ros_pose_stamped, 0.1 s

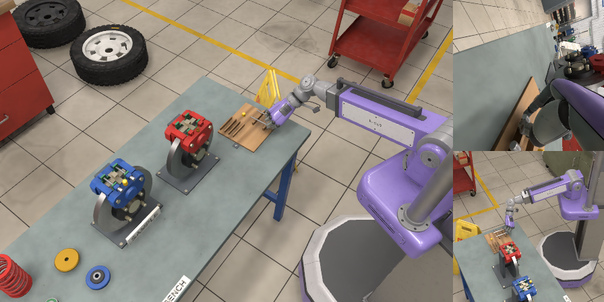R 570 219 31, 46 19 -87, -39 92 0, 0, tips 15 39 122, 16 60 122, 7 33 79, -8 29 69, -16 30 60. Base. Camera -232 889 1214, 52 -31 -79, -51 -86 0
pose: {position: {x: 0.5699, y: 0.2193, z: 0.0312}, orientation: {x: -0.193, y: 0.947, z: 0.051, w: 0.253}}
gripper: {position: 0.0000}
thumb: {thumb_x: 0.0154, thumb_y: 0.0387, thumb_z: 0.1215}
index: {index_x: 0.0161, index_y: 0.0596, index_z: 0.1218}
middle: {middle_x: 0.0065, middle_y: 0.0332, middle_z: 0.0786}
ring: {ring_x: -0.0077, ring_y: 0.0285, ring_z: 0.0687}
little: {little_x: -0.0164, little_y: 0.0297, little_z: 0.0602}
base: {forward: 0.0000, left: 0.0000, turn_left: 0.000}

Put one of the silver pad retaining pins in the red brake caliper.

pose: {position: {x: 0.5700, y: 0.2192, z: 0.0313}, orientation: {x: -0.193, y: 0.947, z: 0.051, w: 0.253}}
thumb: {thumb_x: 0.0172, thumb_y: 0.0544, thumb_z: 0.1149}
index: {index_x: 0.0181, index_y: 0.0463, index_z: 0.1177}
middle: {middle_x: 0.0066, middle_y: 0.0326, middle_z: 0.0770}
ring: {ring_x: -0.0079, ring_y: 0.0281, ring_z: 0.0667}
little: {little_x: -0.0153, little_y: 0.0301, little_z: 0.0637}
